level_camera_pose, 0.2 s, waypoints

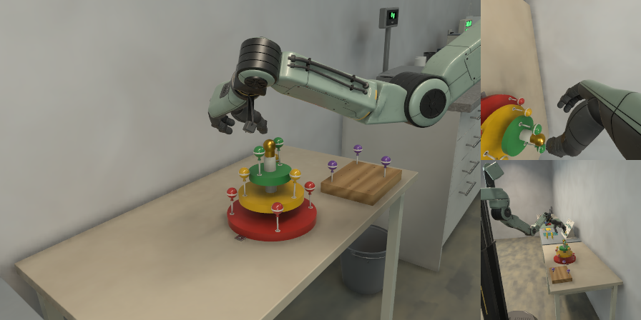R -4 251 897, 36 67 65, -87 0 49, 70, tips 19 12 149, 30 100 150, 8 101 150, -13 48 79. Camera 547, -2 35 94, 100 6 0
R499563474536567565413500549070t500500500i500500500m500500500r500500500

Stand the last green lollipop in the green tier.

done
